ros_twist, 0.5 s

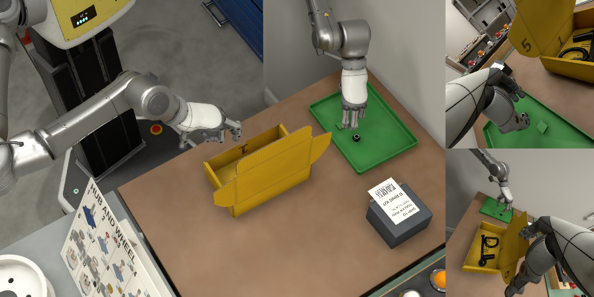R 565 -30 327, 0 0 -100, 55 84 0, 104, tips 9 -10 133, 26 112 135, 7 113 135, -11 43 72. L 653 375 96, 0 -1 -100, -78 63 0, 40, tips 14 -23 134, 26 -79 135, 7 -79 135, -11 -44 71. Base. Camera 1268 -539 1646, -42 33 -85, 68 73 -5

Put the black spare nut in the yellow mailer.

right_twist: {linear: {x: 0.000, y: 0.000, z: 0.000}, angular: {x: 0.00, y: 0.00, z: 0.00}}
right_gripper: {position: 0.104}
right_thumb: {thumb_x: 0.000, thumb_y: 0.000, thumb_z: 0.000}
right_index: {index_x: 0.000, index_y: 0.000, index_z: 0.000}
right_middle: {middle_x: 0.000, middle_y: 0.000, middle_z: 0.000}
right_ring: {ring_x: 0.000, ring_y: 0.000, ring_z: 0.000}
left_twist: {linear: {x: 0.056, y: 0.030, z: -0.047}, angular: {x: 0.00, y: 0.01, z: 0.20}}
left_gripper: {position: 0.040}
left_thumb: {thumb_x: 0.000, thumb_y: 0.000, thumb_z: 0.000}
left_index: {index_x: 0.000, index_y: 0.000, index_z: 0.000}
left_middle: {middle_x: 0.000, middle_y: 0.000, middle_z: 0.000}
left_ring: {ring_x: 0.000, ring_y: 0.000, ring_z: 0.000}
cmd_vel: {linear: {x: 0.000, y: 0.000}, angular: {z: 0.000}}
